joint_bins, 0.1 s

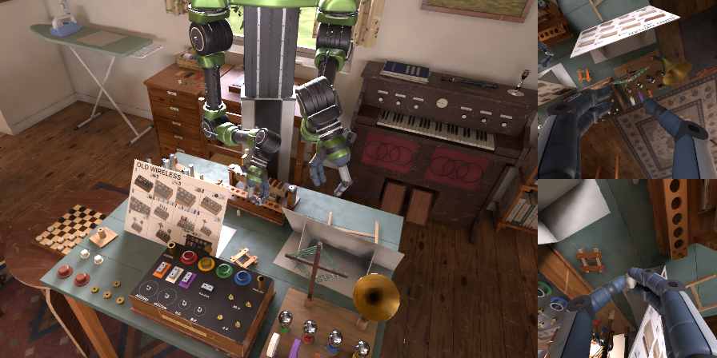R joints -39 -7 120 -41 -96 -104, 411 -47 199, 13 9 -99, -72 70 -3, 2, tips 0 -10 145, 12 10 148, -12 10 146. L joints -15 55 85 -35 -108 -150, 702 124 529, 1 5 -100, 80 60 4, 44, tips 0 31 145, 12 -31 147, -12 -30 147. Torso joints 729. Base. Camera 1404 -78 1133, -77 5 -64, 4 100 3

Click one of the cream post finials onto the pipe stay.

116 131 119 129 125 133 1 128 128 128 128 128 128 128 128 128 128 128 128 128 128 128 89 128 128 128 128 128 128 128 128 128 128 128 128 128
